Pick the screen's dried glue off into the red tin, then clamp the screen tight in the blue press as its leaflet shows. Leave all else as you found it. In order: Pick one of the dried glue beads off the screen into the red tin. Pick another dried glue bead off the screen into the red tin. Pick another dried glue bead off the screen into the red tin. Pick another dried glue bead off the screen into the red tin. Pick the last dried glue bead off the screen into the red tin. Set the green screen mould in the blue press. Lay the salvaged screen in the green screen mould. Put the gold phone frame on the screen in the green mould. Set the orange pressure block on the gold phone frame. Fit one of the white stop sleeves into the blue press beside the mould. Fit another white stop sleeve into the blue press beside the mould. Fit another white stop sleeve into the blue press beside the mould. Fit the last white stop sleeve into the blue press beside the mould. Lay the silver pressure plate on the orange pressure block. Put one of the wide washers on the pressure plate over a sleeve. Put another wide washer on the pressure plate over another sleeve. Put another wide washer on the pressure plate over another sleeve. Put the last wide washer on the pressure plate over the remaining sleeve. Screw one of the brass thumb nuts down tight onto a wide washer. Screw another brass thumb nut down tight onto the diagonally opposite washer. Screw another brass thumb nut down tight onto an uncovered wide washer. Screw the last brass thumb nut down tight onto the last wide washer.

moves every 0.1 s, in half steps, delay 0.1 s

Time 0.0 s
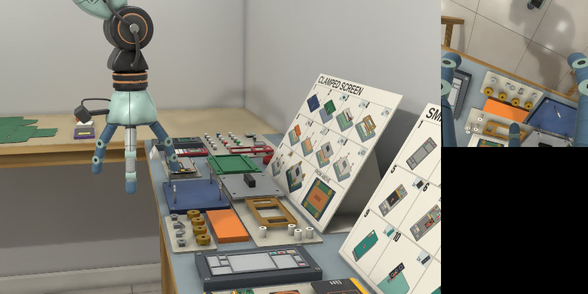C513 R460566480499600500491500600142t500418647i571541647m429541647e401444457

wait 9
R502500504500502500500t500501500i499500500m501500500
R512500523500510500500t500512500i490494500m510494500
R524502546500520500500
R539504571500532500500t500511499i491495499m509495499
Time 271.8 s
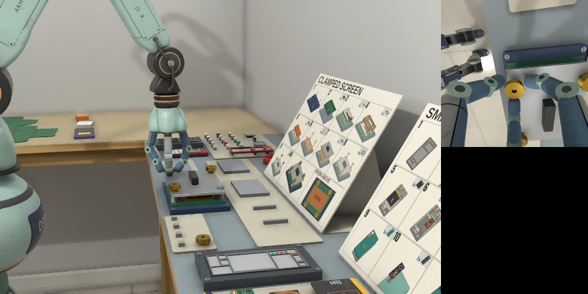C513 R468587560500600500595500467030t500477647i520512647m480511647e421453543

R500500500500384500500
R500500498500382500500
R500500500498384500500
R500500500498382500500
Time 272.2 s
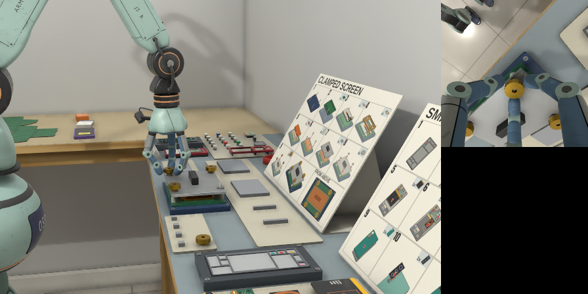C513 R468587559500600501586500551030t500477647i520512647m479511647e420453542

R500500500500382500500
R500500500500382500500
R500500500500380500500
R500500500498380500500
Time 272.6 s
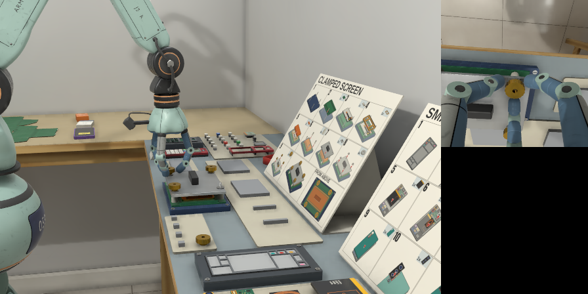C513 R468587559500600501516499599030t500477647i520512647m479511647e421453542

R500500500498384500500
R500500500500382500500
R500500500500382500500
R500500500500384500500t500506500i496497500m504498500
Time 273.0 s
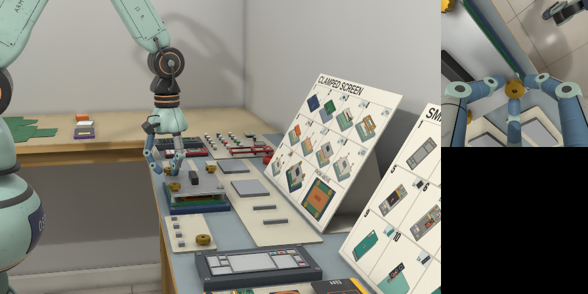C513 R468587559500600500433499574030t500477647i520512647m479511647e421453542

R500500500500384500500
R500500500500392500500t500506500i495498500m504498500
R500500500500430500500t500501500i495498500m504498500
R500500500500474500500t500503499i498499499m502500499
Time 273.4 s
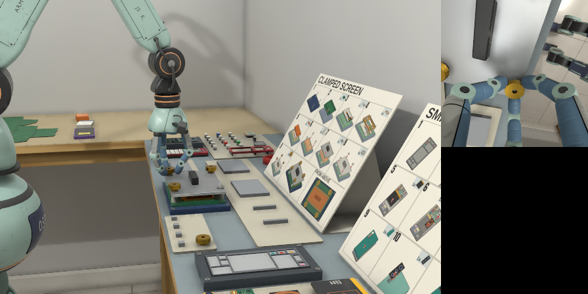C513 R468587559499600500400499499023t500481647i517510647m482510647e421453542

Rt500507497i493494496m509497496
R500500500t500512494i487491492m515494492
R500500500500510500500t500515493i484489490m518492490
R500500500500550500500
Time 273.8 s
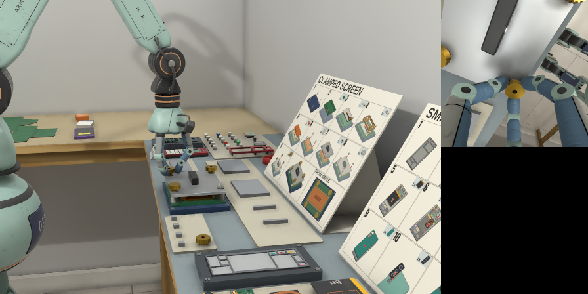C513 R468587559499600500401499487021t500482647i516510647m483509646e421453542

R500498500500592500500t500509496i489492494m512495495
R498498500500614500500t500510496i488492494
R498498500500620500500t500511495i486491492m513493494
R500500500500620500500t500513494i484491491m515492492
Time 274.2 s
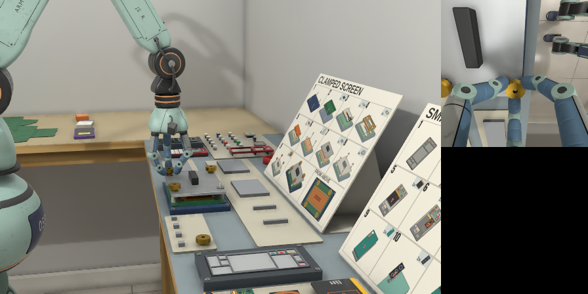C513 R468587559500600500410499543020t500482647i516509647m484509646e421453542

R500500500500618500500i483491490
R500498500500618500500m515492492
R500500500500618500500
R500500500500618500500
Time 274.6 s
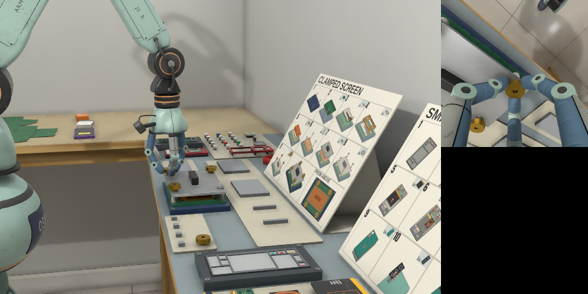C513 R468587559500600500476500597020t500482647i516508646m484509646e421453542

R500498500502618500500
R500498500502620500500
R500498502500620500500
R500500502500618500500
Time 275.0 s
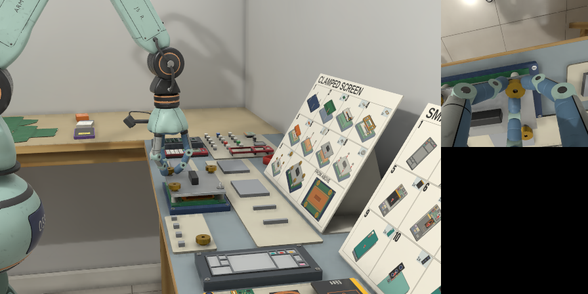C513 R468587559500600500560500580020t500482647i517508646m484509646e421453542

R502500500500618500500
R502498500500618500500
R502498500500620500500
R502498500500620498500
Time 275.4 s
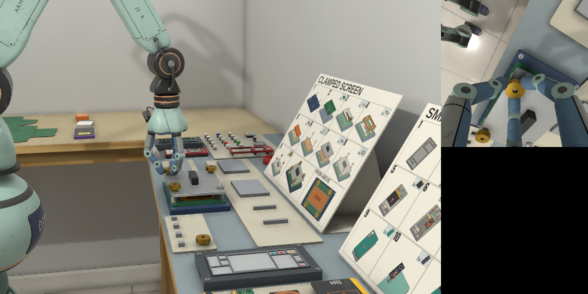C513 R467587559500600500600500505020t500482647i516508646m484509646e421453543

R502500500500618498500
R502500500500618500500
R502498500500618500500
R502498498500620500500
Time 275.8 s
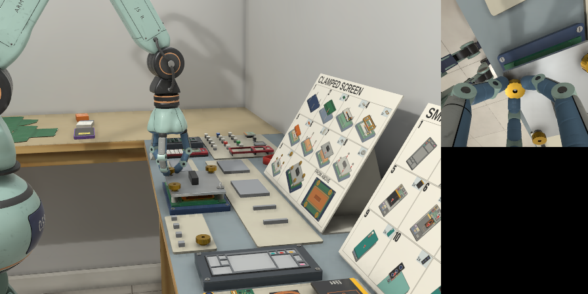C513 R467587560499600499567500426020t500482647i516508646m484509646e421453543

R502498498500618500500
R502500498500620498500
R502500498500618498500
R502498498500620500500
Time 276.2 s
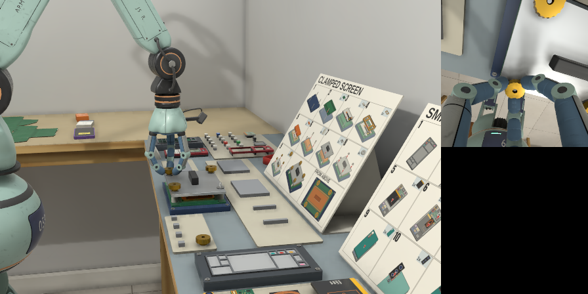C513 R467587560499600500486500401020t500482647i516508646m484508646e421453543

R502498498500612500500
R500500498500568500500
R500498498500526500500
hold
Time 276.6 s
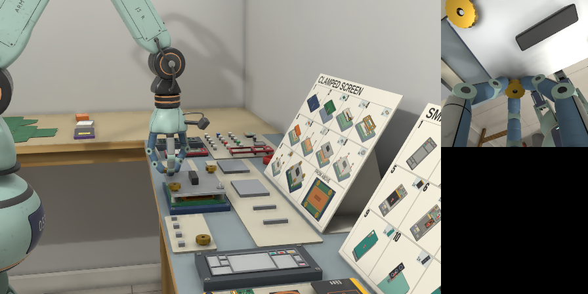C513 R468587560499600500423500437020t500482647i516509646m484509646e421453543

hold
R500498498500494500500t500510495i487493493m512495494
R500500498500484500500t500504498i495498498m504498498
R500500498500446500500t500499500i501500500m499501500
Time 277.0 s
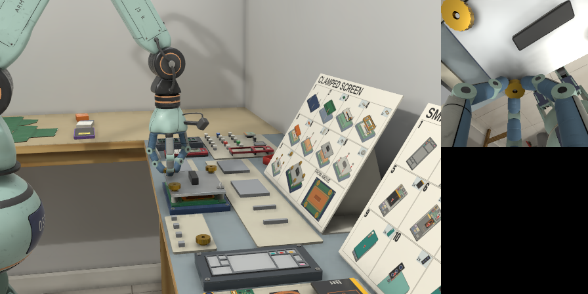C513 R468587560499600500422500438020t500482647i516509646m484509646e421453543

R500498498500404500500t500497500i503501500m498502500
R500500500500384500500t500496500i504501500m498503500
R500500500500382500500
R500500500500382500500t500497500m499501500
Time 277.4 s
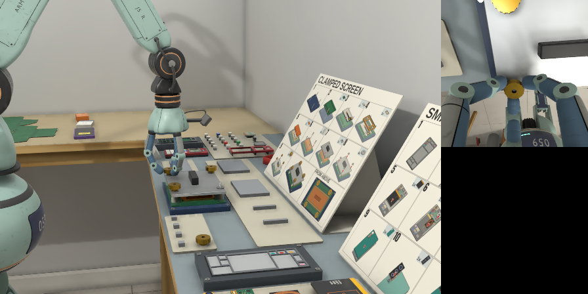C513 R468587559499600500470500405026t500479647i518510646m481510646e421453543

R500500500500382500500i501501500
R500500500500380500500
R500500500500382500500
R500500500500382500500m500501500
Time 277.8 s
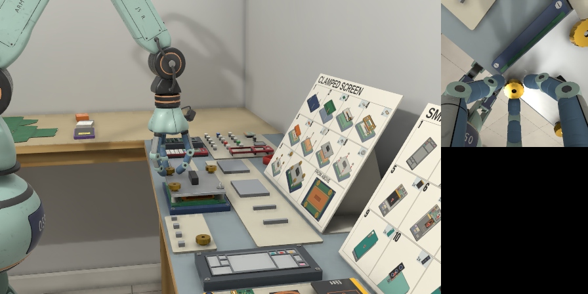C513 R468587559499600500555500416030t500476647i520511646m480511646e421453543

R500502500500380500500
R500502500500382500500
R500500500500382500500
R500500500500382500500
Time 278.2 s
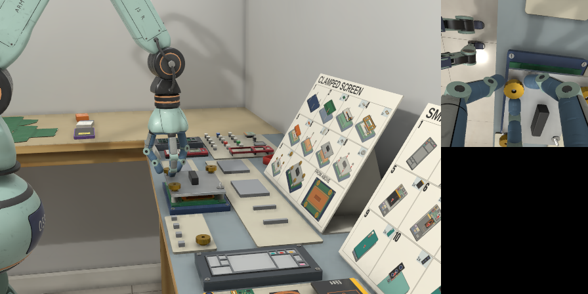C513 R468587560500600500599500489030t500476647i520511646m480512647e421453543

R500500500500382500500
R500500500500382500500
R500500500500382500500
R500500498500380500500
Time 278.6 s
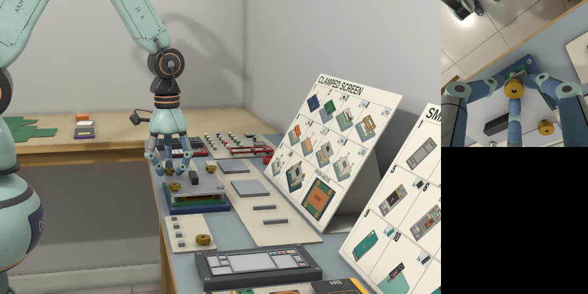C513 R468587560500600500573500568030t500476647i520511646m480512647e421453543

R500500500500382500500
R500500500500382500500
R500500500500382500500
R500500500500382500500
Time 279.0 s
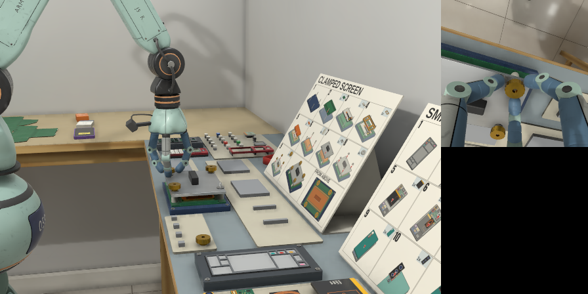C513 R468587559500600501493499600031t500476647i520511646m480512647e421453542

R500502500500382498500
R500502500500384498500
R498500500498382500500t500506500i496498500m504497500
R500500500498384500500
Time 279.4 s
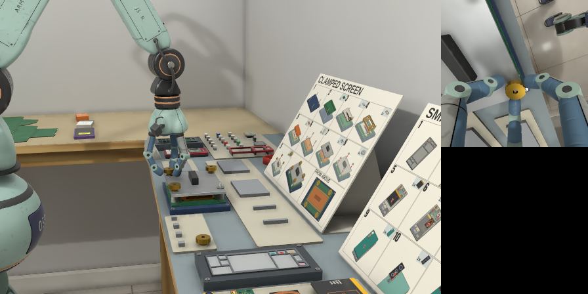C513 R468588559500600501419499558031t500476647i520511646m480512647e421453542

R500500500500390500500t500506500m504497500
R500500500500430500500t500501500i496498500m505497500
R500500500500476500500i496497500m501501499
Rt500506498i495497498m507498497
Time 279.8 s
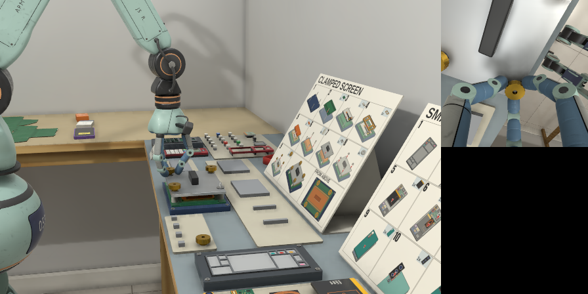C513 R468587559499600500401499489023t500481647i517510647m482509647e421453543

Rt500513494i487492492m515494492
R500500500500508500500t500515493i484490490m519492490
R498500500500548500500
R498498500500594500500m517492491
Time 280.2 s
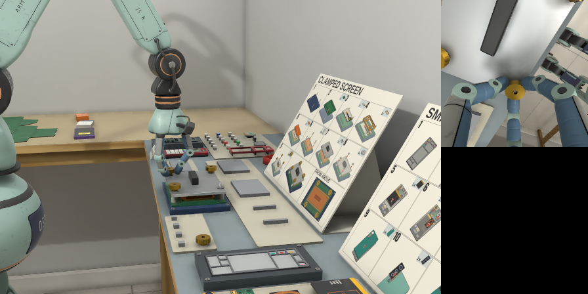C513 R468588560499600500401499489020t500483647i516509646m483508646e421453543

R498498498500616500500t500514493i483490490m517491491
R500500500500620500500t500516492i481489488m519490489
R500498500500620500500t500518491i479488487m522489487
R498498500500618500500i478487486m523489487
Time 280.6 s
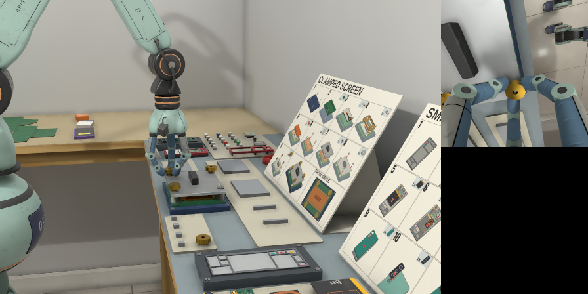C513 R468588559500600500422499562019t500483646i516509646m484508646e421453543

R500498500500618500500m522489487
R500498500500618500500
R500498500500618500500
R500498502500620500500
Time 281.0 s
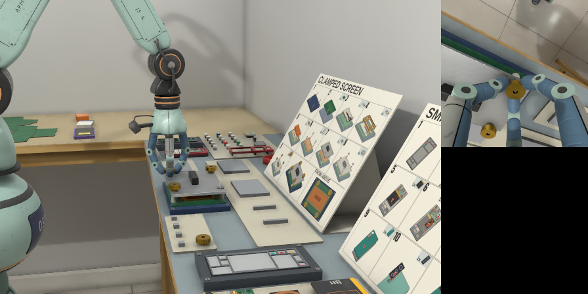C513 R468588559500600500498500600019t500483646i516509646m484508646e421453543

R500498502500618500500
R500498500500618498500
R500498500500620498500
R502498502502618500500
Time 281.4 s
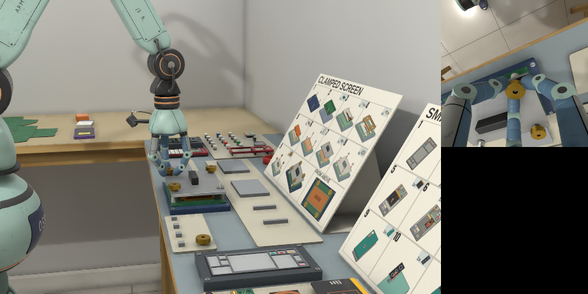C513 R467588559500600500576500564019t500483647i516509646m485508646e421453543

R502498502502618500500i477488485
R502498500500618500500
R502498500500618500500
R502498500500620500500
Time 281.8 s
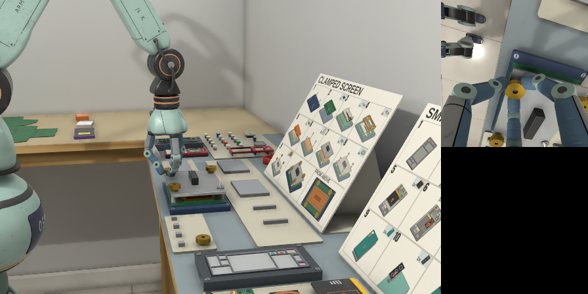C513 R467588559500600500599500483019t500483647i516508646m485508646e421453543

R504498500500618498500
R504498500500620498500i475491485m519487487
R502498498500620500500t500518490i475496487m518483487
R502498498500620500500i474500487m516480487
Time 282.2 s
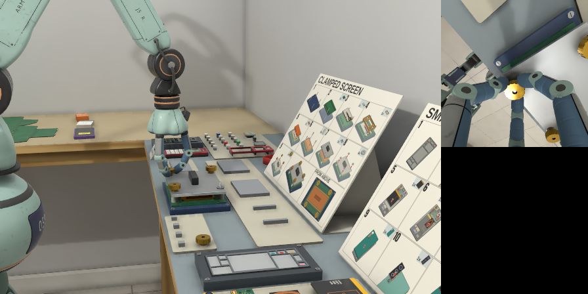C513 R467588560499600500550500413019t500483646i518502645m488513646e421453543

R502498498500618500500i473501487m515478487
R500496498500620500500
R500496496500622498500t501517491i472503487m513474487
R500498496500612498500t501517491i471505487m512472486
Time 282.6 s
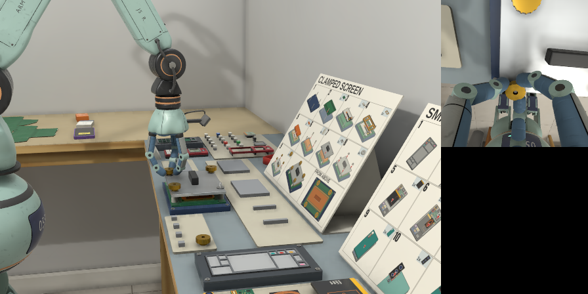C513 R468588560499600500464500407019t500484646i518501645m489515646e422453543

R496498498500570500500t501517491i473509488m510468486
R494496502t501517492i476511490
R494498504500506500500t501517491i477508490
Rt501518490
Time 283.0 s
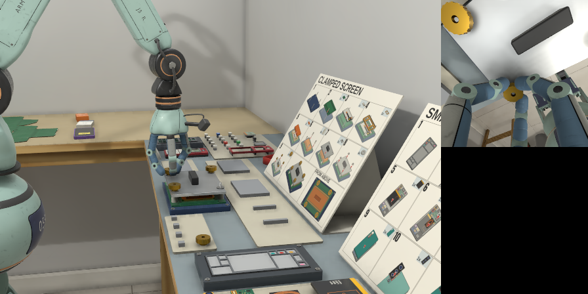C513 R468588559500600500422500437017t500484646i513502644m491518645e422453542

Rt501514493i483503493m509475490
Rt500505498i495501498m504494498
Rt500499500i501500500m499501500
R496498504t500497500i502502500m496501500
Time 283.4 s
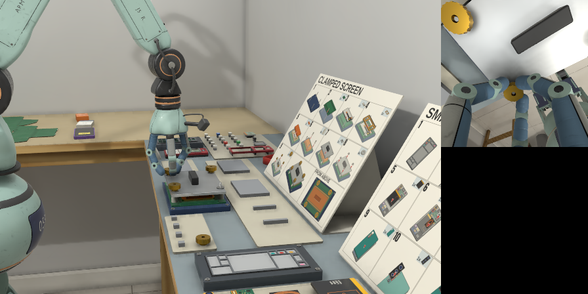C513 R468588559500600501422500438019t500483647i515502644m492519645e421453542

Rt500495500i502503500m494501500
hold
hold
Ri500502499
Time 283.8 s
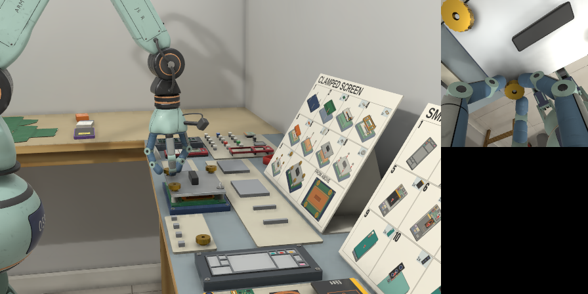C513 R468587559500600501421500438028t500478647i519504645m487520645e421453543

R500496500
R500474498500498500500i499502499
R501450492500490500500t500499500i500504501m497498501
R509450467500458500500t500498500i502505502m495495501
R519468439500426500500i503505502m494494501
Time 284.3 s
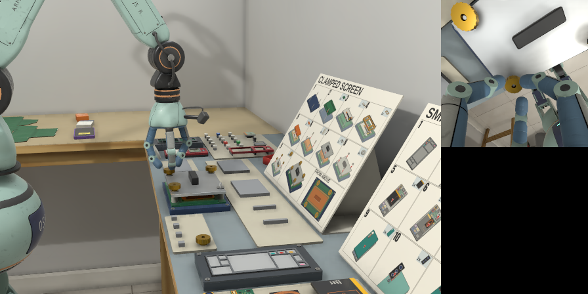C513 R468582559500600501423500436028t500477647i518506644m486520645e417451541

R524488424498410500500m495495501
R524502422498404500500
R524510422500400500500i501501501
R524510420500400500500m499499500
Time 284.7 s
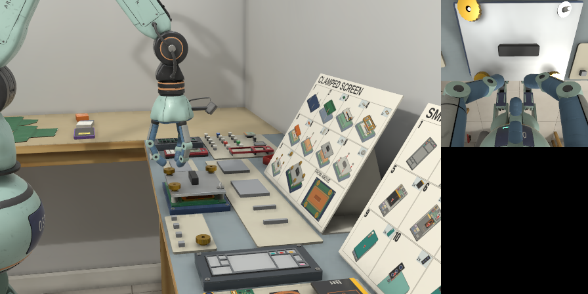C513 R472578544500600501474500403032t500476647i521511646m480513647e416450536

R524510420498402500500
R524510422498402498500i500501500
R524510422498398498500
R524510422498400500500
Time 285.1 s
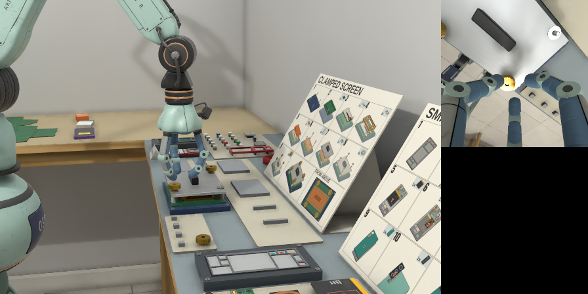C513 R478581527500600501546501411033t500476647i521512647m479512647e421452530

R522510420498400500500
R522510422500402500500
R524508422500402500500
R524510422498402500500
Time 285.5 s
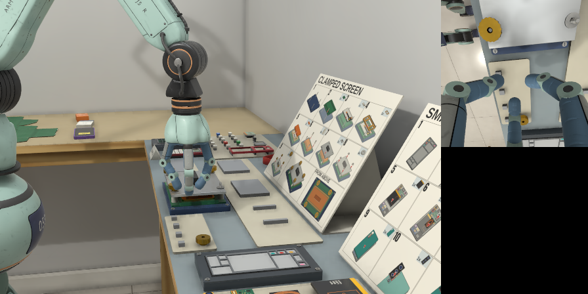C513 R483583510500600501594501466033t500476647i521512647m479512647e426455523

R522510422498402498500
R522510422498400498500
R522510422498402500500
R522510425498404500500
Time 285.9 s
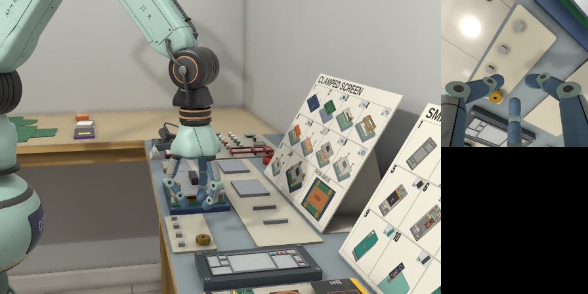C513 R488585493500600501593499537033t500476647i521512647m479512647e431460516

R519508439500422500500
R513504457498444500500
R508502477498470500500
hold
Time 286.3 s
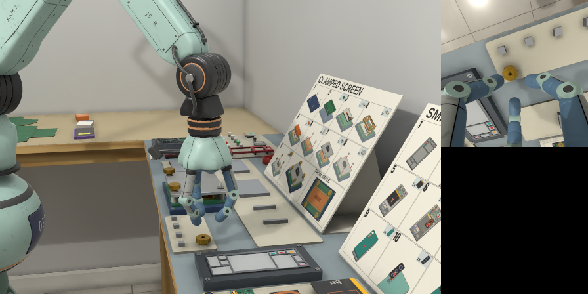C513 R492586479500600501558500582033t500476647i521512647m479512647e435464509

R500500500
hold
R498504502
R494522502
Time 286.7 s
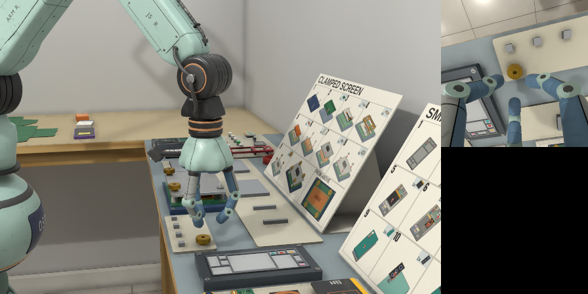C513 R492586478500600500554500584033t500476647i521512647m479512647e436465508

R488542501
R490546501
R496538502
R500522500
